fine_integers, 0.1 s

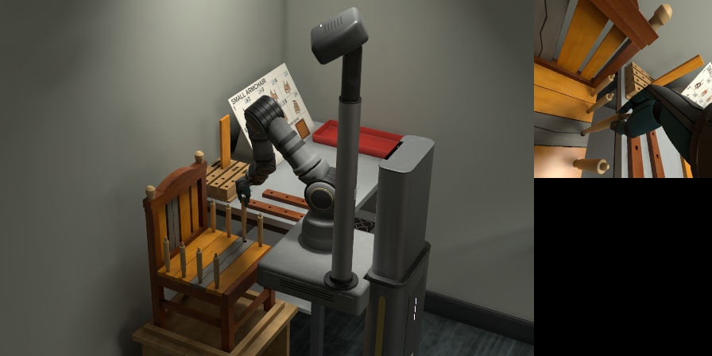R 442 -210 393, 1 -1 -100, 88 -48 1, 4, tips 13 28 104, 13 52 105, 5 37 55. Base. Camera -774 1883 1782, 42 -77 -47, -88 -48 0
44158,-21042,39306,26954,15943,6,419,1299,2771,10429,1327,5199,10480,539,3700,5456,0,0,0

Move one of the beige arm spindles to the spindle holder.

44132,-21011,40790,26967,15942,-8,0,1369,3903,10046,1492,4113,10102,538,3802,5286,1,-5,0
